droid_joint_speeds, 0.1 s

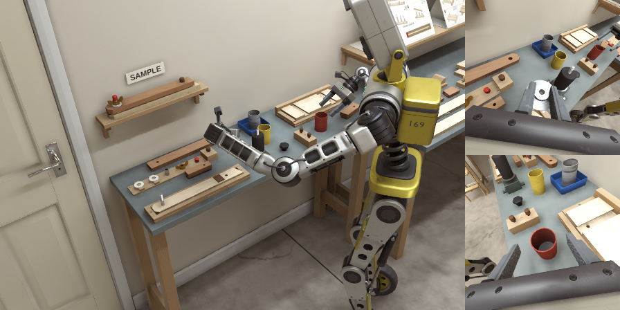R joints -28 14 47 127 -102 87 -58, 293 -340 940, 61 49 -62, 63 -77 1, 84. L joints 58 26 -42 62 -80 77 -66, 579 91 1029, 7 -82 -57, -100 -9 0, 25. Torso joints 479. Base. Camera -15 1486 2030, 32 -75 -59, -94 -35 -6

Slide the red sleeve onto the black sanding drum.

[0.08, -0.11, -0.34, -0.21, -0.28, -0.24, -0.18, 0.23, 0.00, 0.00, 0.00, 0.01, 0.00, 0.00, 0.00, 1.00, 0.000, 0.000, 0.000, 0.00]
